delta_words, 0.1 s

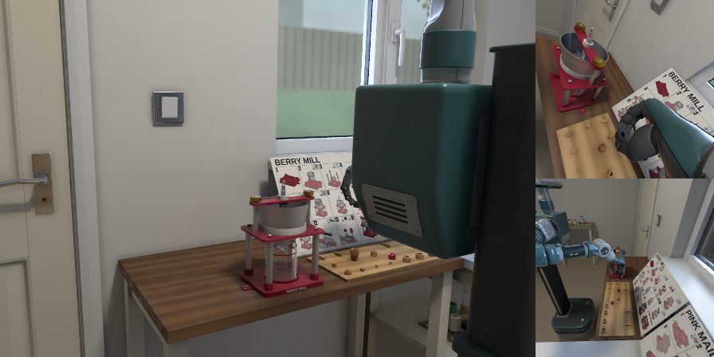R 243 265 1172, -4 100 -4, -92 -2 40, 15, tips 15 32 124, 24 61 125, 7 62 126, -10 43 56, -22 42 51. Base. Camera 445, 0 18 98, 100 -2 0

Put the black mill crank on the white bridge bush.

R left 44 up 28 near 24 tipnear 1 cw 6 tipleft 1 close 14t501515495i498494499m500492497r500500501l501499501
